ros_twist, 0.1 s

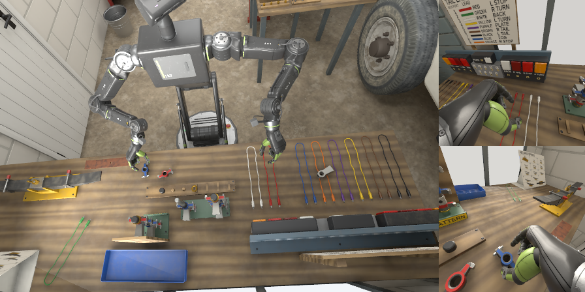R 441 -255 59, 40 22 -89, 50 -87 1, 32, tips 15 15 124, 15 79 126, 6 44 74, -10 40 66, -21 39 60. L 515 362 214, 26 -37 -89, -82 -57 0, 20, tips 15 -23 125, 16 -72 126, 6 -43 75, -10 -40 66, -21 -39 60. Base. Camera 871 242 1167, -41 -7 -91, 6 99 -11

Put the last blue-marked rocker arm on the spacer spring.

right_twist: {linear: {x: 0.000, y: 0.000, z: 0.000}, angular: {x: 0.00, y: 0.00, z: 0.00}}
right_gripper: {position: 0.032}
right_thumb: {thumb_x: 0.000, thumb_y: 0.000, thumb_z: 0.000}
right_index: {index_x: 0.000, index_y: 0.000, index_z: 0.000}
right_middle: {middle_x: 0.000, middle_y: 0.000, middle_z: 0.000}
right_ring: {ring_x: 0.000, ring_y: 0.000, ring_z: 0.000}
right_little: {little_x: 0.000, little_y: 0.000, little_z: 0.000}
left_twist: {linear: {x: 0.000, y: 0.000, z: 0.000}, angular: {x: 0.00, y: 0.00, z: 0.00}}
left_gripper: {position: 0.020}
left_thumb: {thumb_x: 0.000, thumb_y: 0.000, thumb_z: 0.000}
left_index: {index_x: 0.000, index_y: 0.000, index_z: 0.000}
left_middle: {middle_x: 0.000, middle_y: 0.000, middle_z: 0.000}
left_ring: {ring_x: 0.000, ring_y: 0.000, ring_z: 0.000}
left_little: {little_x: 0.000, little_y: 0.000, little_z: 0.000}
cmd_vel: {linear: {x: 0.000, y: 0.000}, angular: {z: 0.00}}
